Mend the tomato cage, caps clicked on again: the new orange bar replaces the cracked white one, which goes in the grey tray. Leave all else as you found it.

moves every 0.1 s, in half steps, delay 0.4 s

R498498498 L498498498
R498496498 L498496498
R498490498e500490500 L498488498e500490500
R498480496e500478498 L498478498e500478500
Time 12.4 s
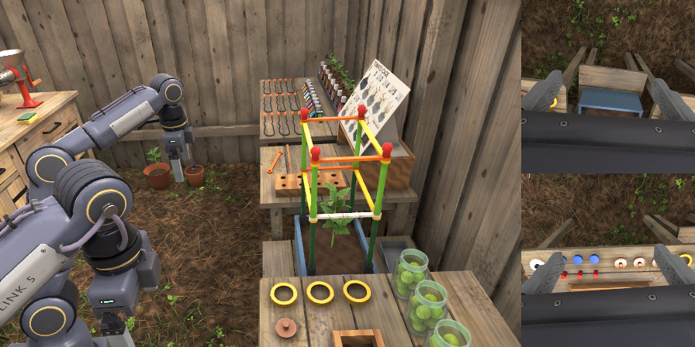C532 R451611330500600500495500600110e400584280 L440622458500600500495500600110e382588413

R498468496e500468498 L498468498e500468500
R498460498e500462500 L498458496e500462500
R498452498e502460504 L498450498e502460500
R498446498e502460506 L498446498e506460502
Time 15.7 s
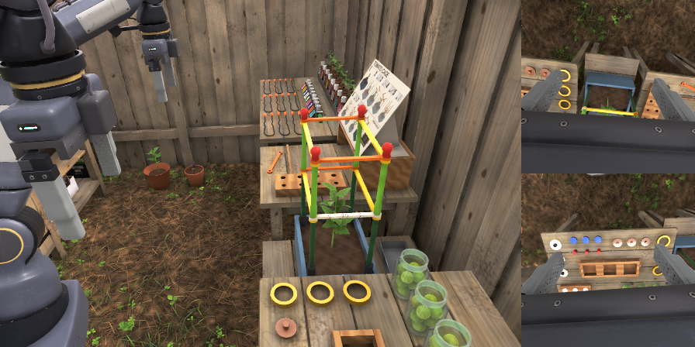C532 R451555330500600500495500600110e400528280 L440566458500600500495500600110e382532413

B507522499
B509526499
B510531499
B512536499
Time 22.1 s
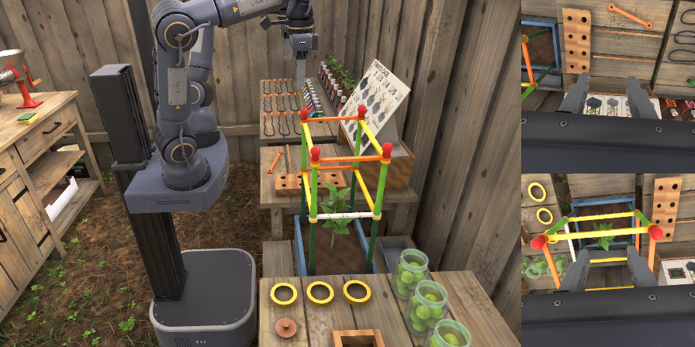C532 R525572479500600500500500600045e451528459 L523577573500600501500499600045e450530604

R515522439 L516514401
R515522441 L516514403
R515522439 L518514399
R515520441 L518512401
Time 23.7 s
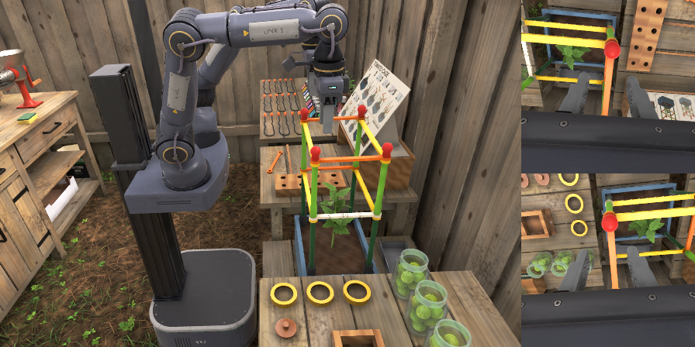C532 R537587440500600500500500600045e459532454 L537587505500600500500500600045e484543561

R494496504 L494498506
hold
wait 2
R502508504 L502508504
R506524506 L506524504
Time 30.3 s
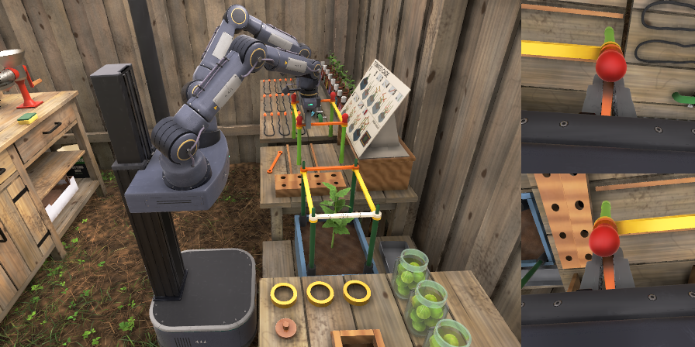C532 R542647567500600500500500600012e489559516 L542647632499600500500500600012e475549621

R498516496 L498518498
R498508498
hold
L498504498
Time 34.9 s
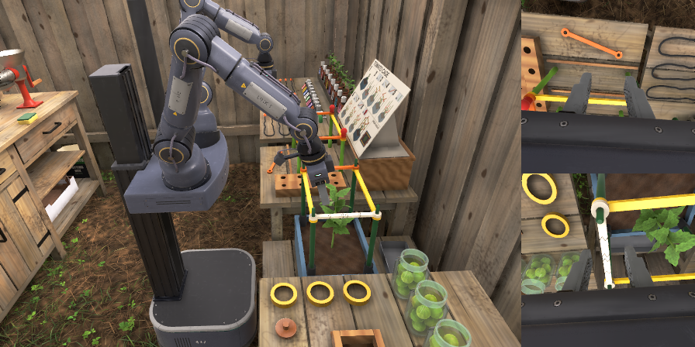C532 R539644442526597501499500600040e464535450 L502629611500600500500500600040e435529608

R498516500
hold
hold
R500498500500500500460
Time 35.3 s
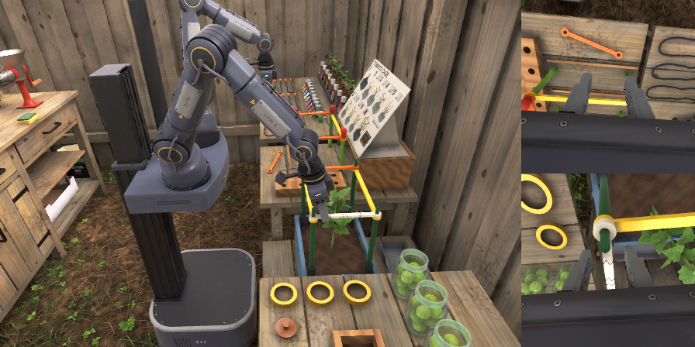C532 R539656441526597501499499600040e472540448 L502629611500600500500500600040e435529608

hold
hold
hold
hold
hold
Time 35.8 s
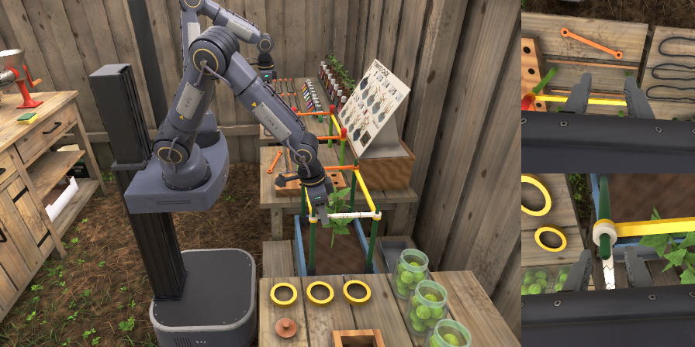C532 R539657441526597501499500600040e474541447 L502629611500600500500500600040e435529608

hold
hold
hold
hold
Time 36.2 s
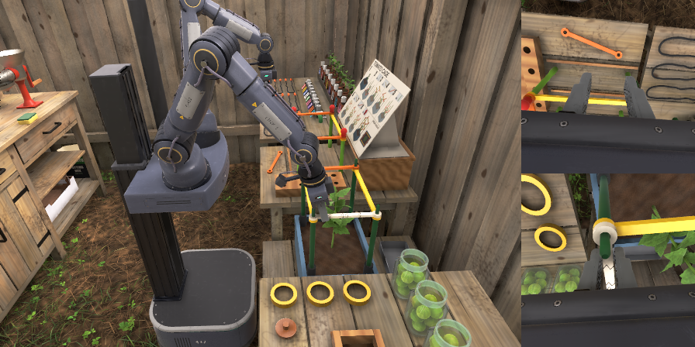C532 R540657441526597501499499600012e474541447 L502629611500600500500500600040e435529608

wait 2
L498498498
L498498496
hold
L498500500
hold
R498496498
R498484498
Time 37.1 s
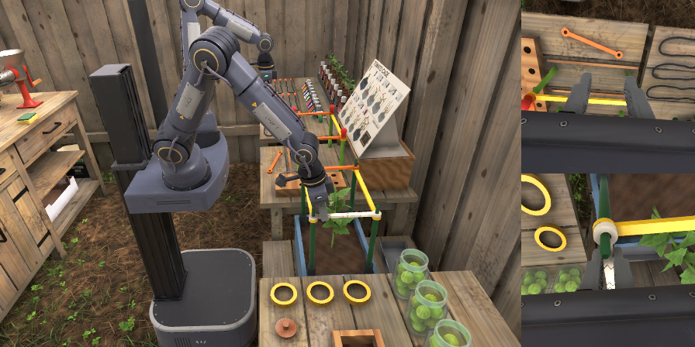C532 R540657441526597501499499600012e474541447 L502629611500600500500500600040e435529608

R498470500
R498456500
R498444500
R496430498
R491422490500500502500
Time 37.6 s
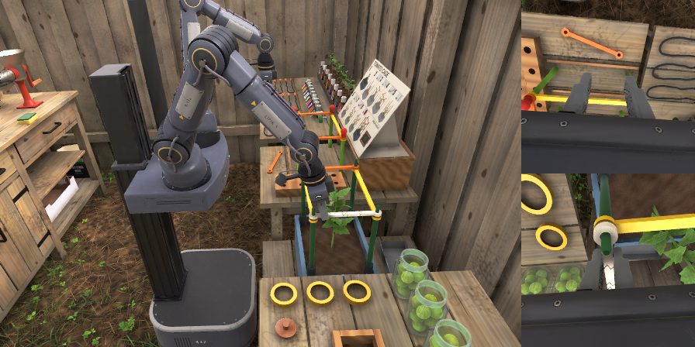C532 R540655441526597501499499600012e473541447 L502629611500600500500500600040e436529608

R472434462500500508500
R452454435501500516500
R443470421501500518500
R443480421499500518500
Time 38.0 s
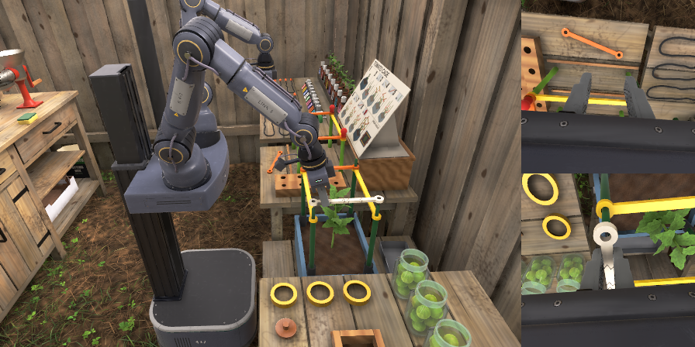C532 R539642441526597501499500600012e466536449 L502629611500600500500500600040e436529608

R455486442499500514500
R472490466499500510500
R487494483
hold
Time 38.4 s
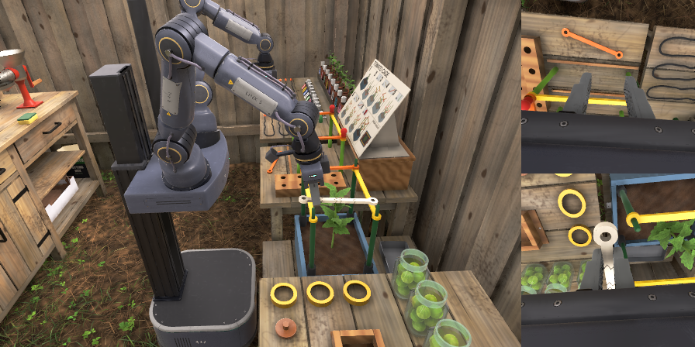C532 R529633427515599501499499600012e457534446 L502629611500600500500500600040e436529608

R498500500
hold
hold
B500499504
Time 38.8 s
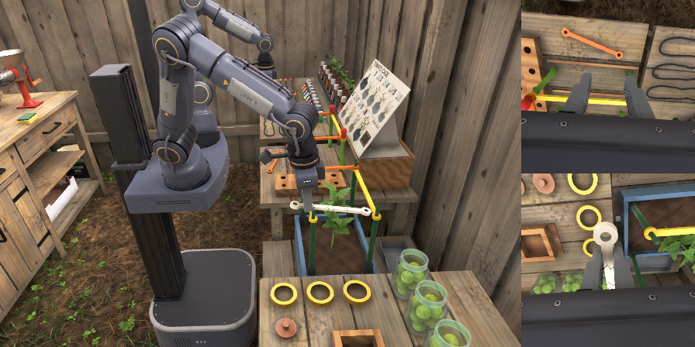C532 R525631420509600500499500600012e456534445 L502629611500600500500500600040e436529608

B499497511
B497494519
B496492527
B496490534
B496487542
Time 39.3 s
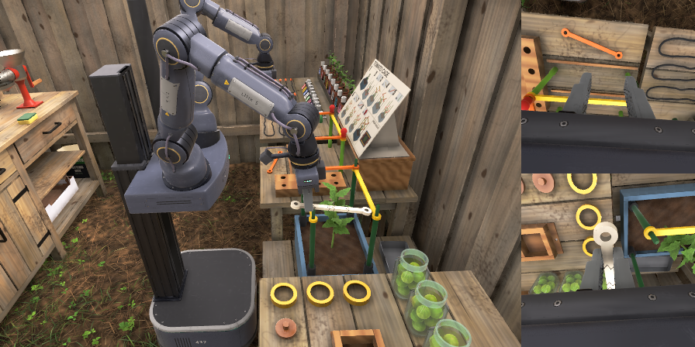C532 R525631420509600500498500600012e457534445 L502629611500600500499500600040e435529608

B495485548
B494483555
B493482561
B492480566
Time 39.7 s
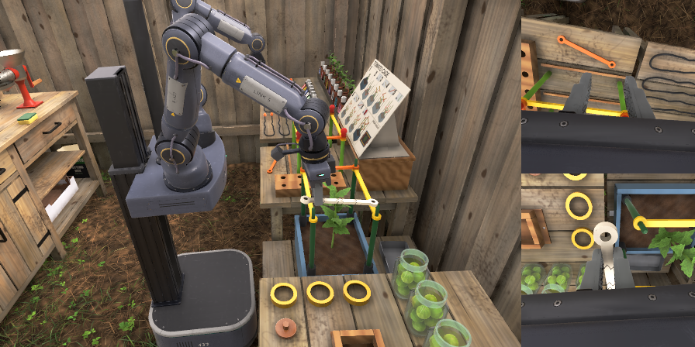C532 R533631427509600501490500599012e462534445 L492629615500600500490500600040e427529606

B492479570
B492478573
B492477576
B492475581
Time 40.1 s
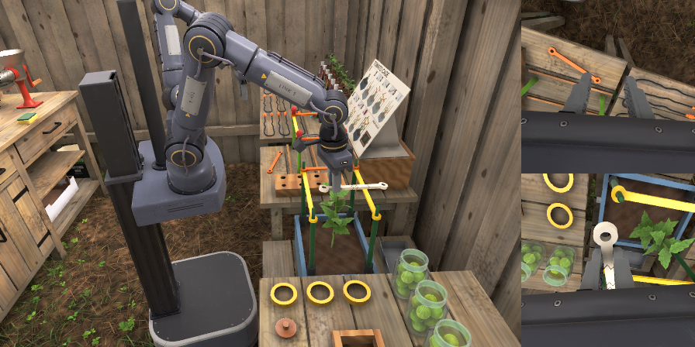C532 R546631441508600503472500596012e472534446 L473629619500600500473500596040e412529599

B492475582
B491475583
B491475584
B492475581
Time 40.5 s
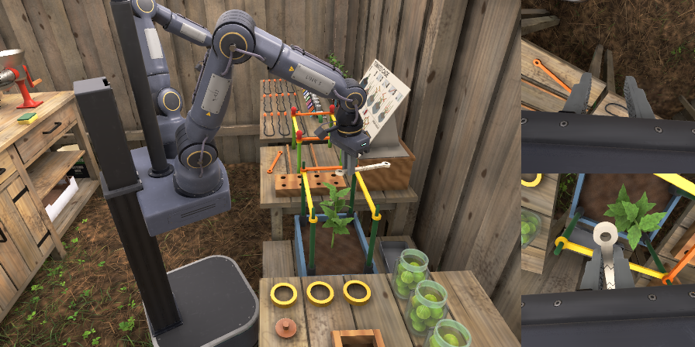C532 R560631462508600504451500587012e486534450 L448629619500600500452500588040e394529586

B492476579
B491476579
B492477575
B492478571
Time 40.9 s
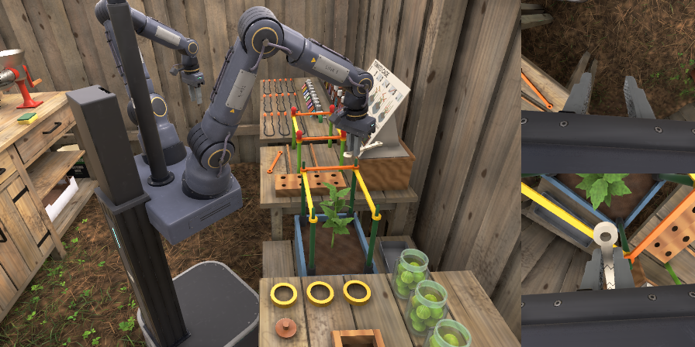C532 R568631488506600506431500572012e500534459 L421629612500600500431500573040e376529567

B493480566
B493481564
B494482559
B494484552
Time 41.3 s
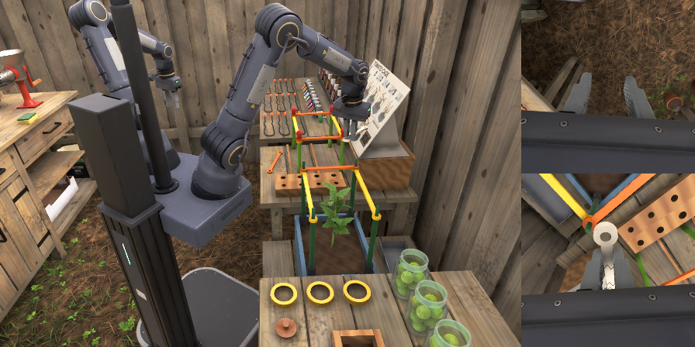C532 R570631514505600508416500554012e511534470 L398629600500600500416500555040e365529545

B495487543
R498498498 B496489538
B496491530
B497493523
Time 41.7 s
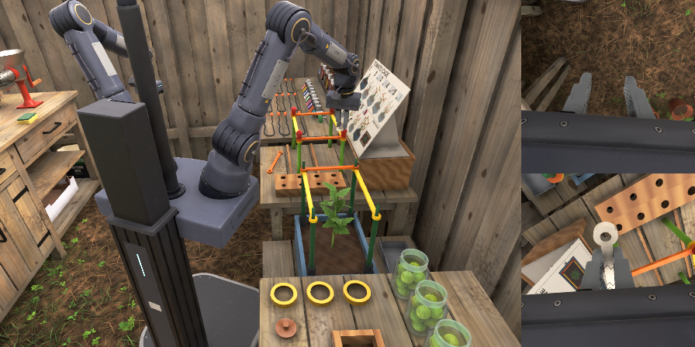C532 R568631535503600508407500537012e518534481 L382629587500600500407500538040e360529526

B498496516
hold
hold
hold
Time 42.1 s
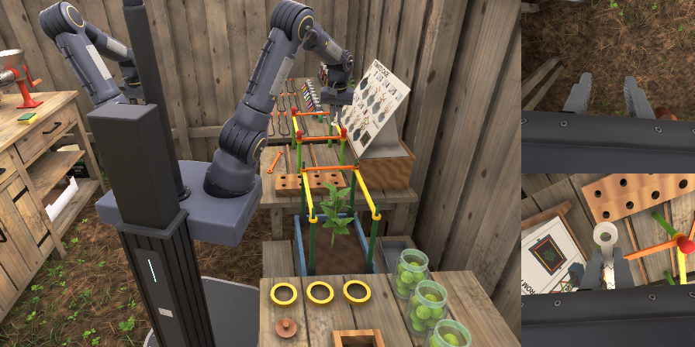C532 R564631546502600508404500527012e521534487 L375629578500600500404500528040e359529514

hold
R503498482
R508498463500498500500
R514498437498496500500
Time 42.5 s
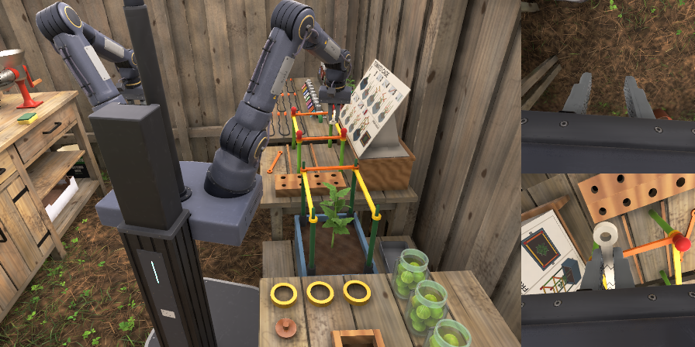C532 R563631548502600509403500525012e521534489 L373629577500600500403500526040e358529512

R519500415498494500500
R522500403498494500500
R524498396498494500500
R526498392498492500500
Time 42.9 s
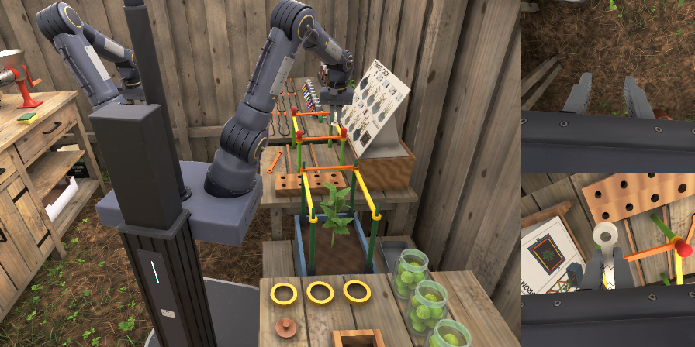C532 R565631543502600508403500524012e521533487 L373629577500600500403500526040e358529512

R524498394496492500500
R524498392496494500500
R524500396498494500500
R530502398498494500500
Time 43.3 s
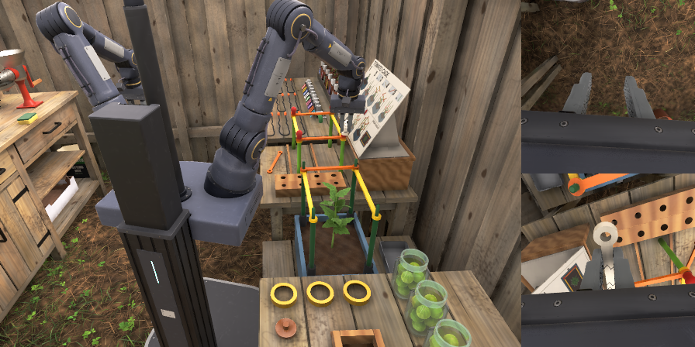C532 R570631522501600507402500520012e518531477 L373629577500600500403500526040e358529512

R536502400496494500500
R549506403496494500500
R559510410498494498500
R570514420498494498500
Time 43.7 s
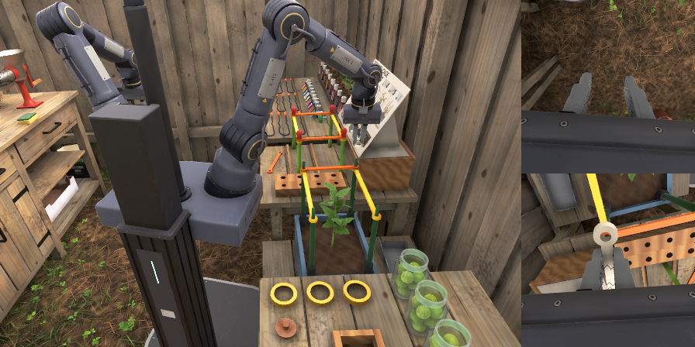C532 R576632499501600506401500514012e515530471 L373629577500600500403500526040e358529512

R578516427498494496500
R583520437
R585526443500496496500
R579542449500496496500
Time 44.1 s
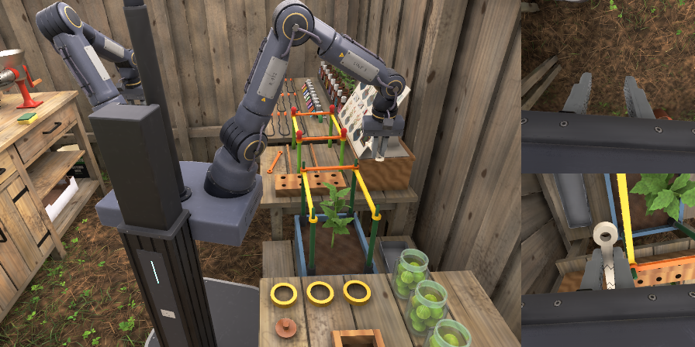C532 R587633479501600504401500510012e520532473 L373629577500600500403500526040e358529512

R570558458
R550576469500498498500
R533594480
R516600491
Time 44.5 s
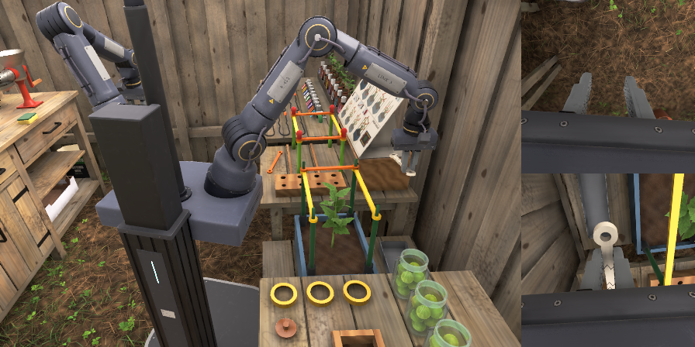C532 R606639465502600503400502507012e535541479 L373629577500600500403500526040e358529512

R504602498
R498604500500500498500
R498606500
R498604500
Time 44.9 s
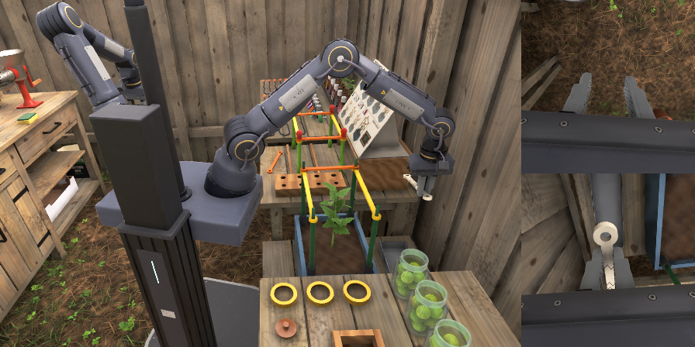C532 R616657459502600503400502505012e550556478 L373629577500600500403500526040e358529512

R500606500e532572502
R500604498
R500604500
R500606500
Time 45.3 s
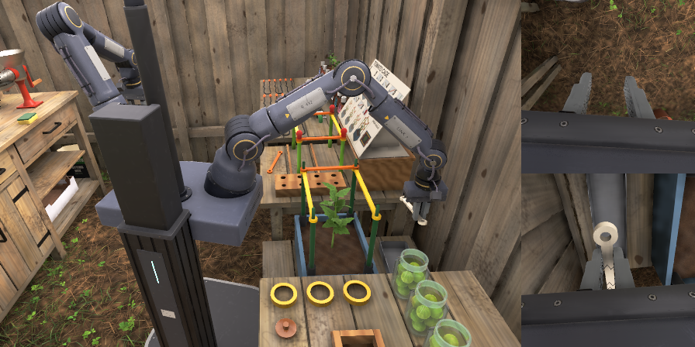C532 R617681459503600503400503505012e558569477 L373629577500600500403500526040e358529512

R500604500
R498604500
R498600498
R500588498
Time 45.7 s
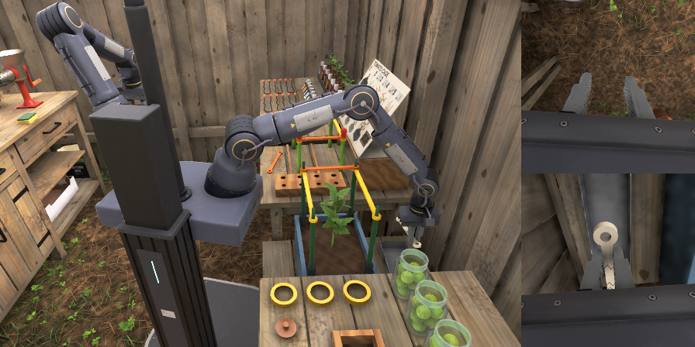C532 R617704459503600503400503505012e565586477 L373629577500600500403500526040e358529512

R500576500
R500558502
R498544500
R498534498
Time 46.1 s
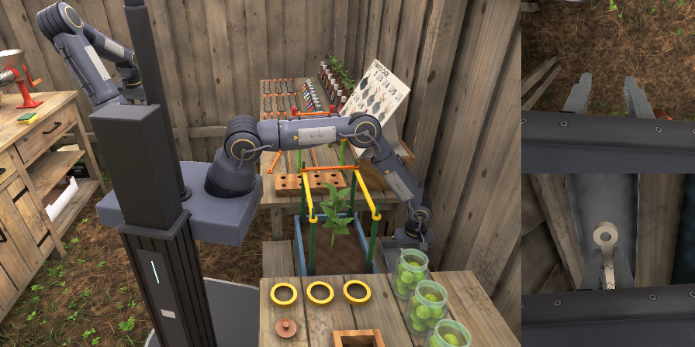C532 R617727459503600503400503505012e568606475 L373629577500600500403500526040e358529512

R498528498
R500514500
R498502500
hold
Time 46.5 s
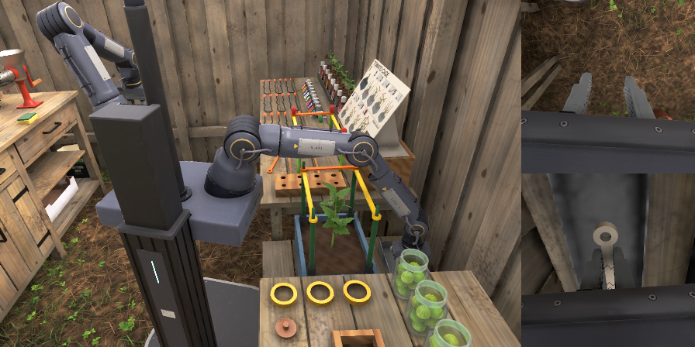C532 R617740459503600503400503505012e567620473 L373629577500600500403500526040e358529512

hold
hold
hold
hold
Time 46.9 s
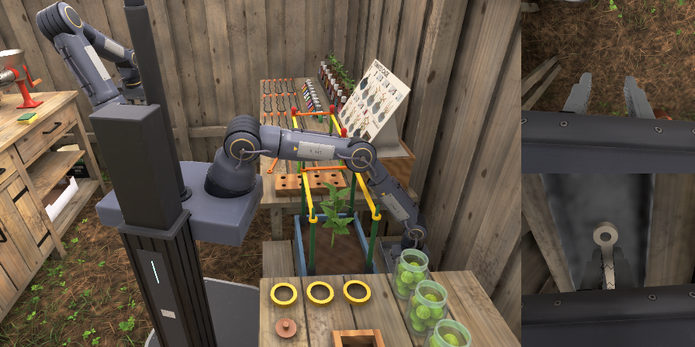C532 R617743459503600503400503505012e567625473 L373629577500600500403500526040e358529512

hold
hold
R500498500500500500520
hold
R498498500
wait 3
R498492500
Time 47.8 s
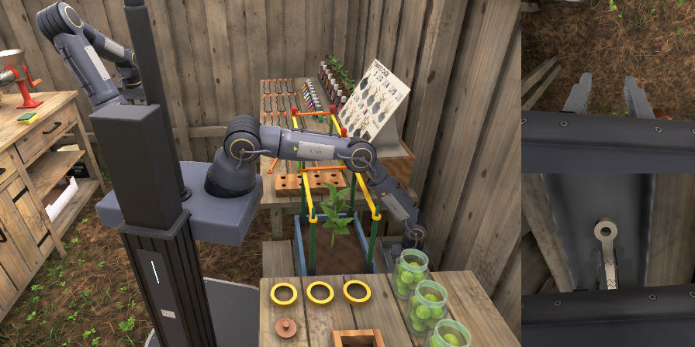C532 R617743460503600503400503505024e567625473 L373629577500600500403500526040e358529512

R498480500
R500462500e505460510
R500440498e507440514
R500422498
